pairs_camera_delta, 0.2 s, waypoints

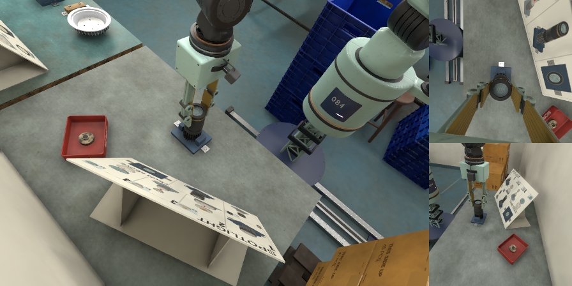R -54 -89 689, -19 50 84, -72 51 -47, 57. Base. Camera 678, 19 -51 -84

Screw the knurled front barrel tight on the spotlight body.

position x=+0 y=+1 z=+0 rotation rx=-4.1 ry=+10.9 rz=+18.1 grip=-10 | base forward=+0 left=+0 turn_left=+0.0
